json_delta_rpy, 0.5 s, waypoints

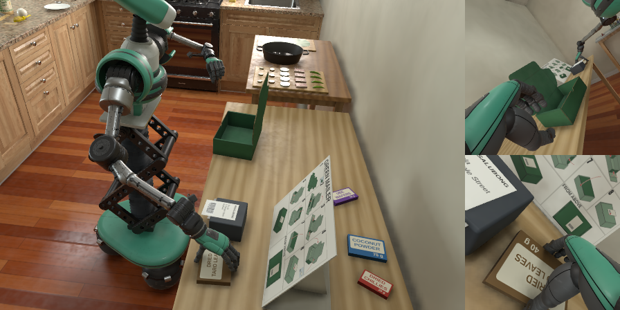R 443 -661 15, 2 -10 -99, 100 4 2, 96, tips 15 -15 122, 21 104 125, 4 102 125, -13 104 122, -28 97 106. L 288 358 168, 27 -59 -76, -31 69 -65, 39, tips 15 -20 124, 21 -74 125, 4 -74 125, -13 -74 121, -27 -77 110. Base. Camera 518 -1400 935, -5 82 -57, 99 10 5

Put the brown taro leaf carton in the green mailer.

{"right": {"position": {"x": -0.1, "y": -0.1, "z": -0.2}, "rotation": {"roll": 0.0, "pitch": 0.1, "yaw": 0.0}, "grip": 0.88, "thumb": {"thumb_x": 0.2, "thumb_y": 16.0, "thumb_z": 4.0}, "index": {"index_x": 0.0, "index_y": -6.0, "index_z": 1.7}, "middle": {"middle_x": -0.1, "middle_y": -4.8, "middle_z": -0.1}, "ring": {"ring_x": 0.0, "ring_y": -6.7, "ring_z": -0.1}, "little": {"little_x": 0.0, "little_y": 1.1, "little_z": 0.4}}, "left": {"position": {"x": 0.0, "y": -0.1, "z": 0.0}, "thumb": {"thumb_x": 0.1, "thumb_y": -0.4, "thumb_z": 0.0}, "index": {"index_x": 0.0, "index_y": -0.1, "index_z": 0.0}, "middle": {"middle_x": 0.0, "middle_y": 0.3, "middle_z": -0.1}, "ring": {"ring_x": 0.0, "ring_y": 0.2, "ring_z": 0.0}, "little": {"little_x": -0.1, "little_y": 0.4, "little_z": 0.0}}}
